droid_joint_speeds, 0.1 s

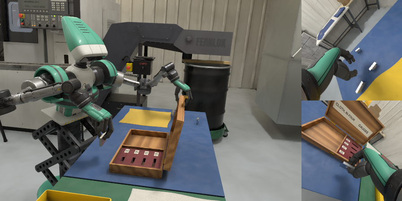R joints 73 80 -43 106 87 -67 4, 554 -353 951, 5 2 -100, 94 34 5, 4, tips 16 36 124, 24 55 125, 7 56 125, -10 41 57, -22 41 52. L joints 73 47 -34 100 47 -93 35, 622 273 954, 2 1 -100, -99 -10 -2, 28, tips 15 -25 124, 24 -68 125, 7 -68 125, -10 -40 66, -22 -39 59. Torso joints 154. Base. Camera 1131 -1030 1344, -47 84 -27, 87 50 5

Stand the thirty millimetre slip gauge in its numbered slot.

[0.00, 0.01, 0.00, 0.01, 0.00, 0.00, 0.00, 1.00, 0.000, 0.000, 0.000, 0.000, 0.000, 0.000, 0.000, 0.000, 0.000, -0.004, 0.007, -0.010, 0.000, 0.000, 0.000, 0.24, -0.48, -0.24, -0.81, -0.38, 0.32, -0.09, 0.71, 0.000, 0.000, 0.000, 0.000, 0.000, 0.000, 0.000, 0.000, 0.000, 0.000, 0.000, 0.000, 0.000, 0.000, 0.000, 0.000, 0.000, 0.000, 0.00]
